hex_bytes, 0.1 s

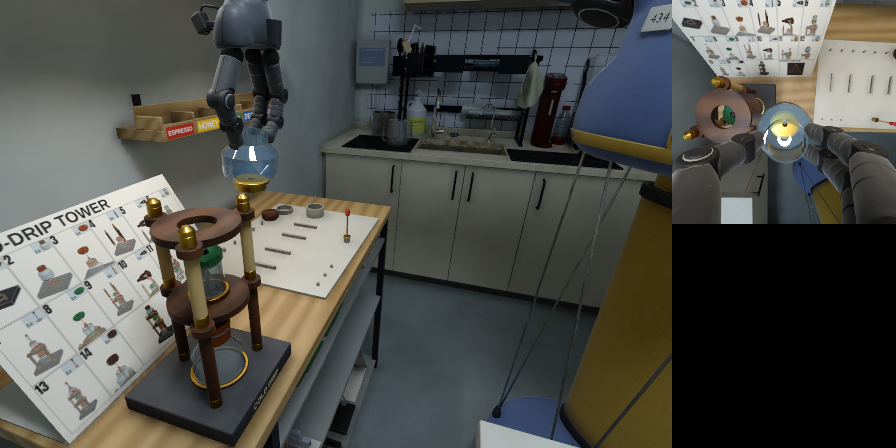R -133 94 566, -8 100 4, 36 -1 93, 47, tips 0 -35 176, 15 35 178, -15 34 178. Base. Camera 492, 0 40 91, 100 -1 0

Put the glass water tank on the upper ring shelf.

80D6FB76D7F4832800C9E800800800800800800800800800800800800
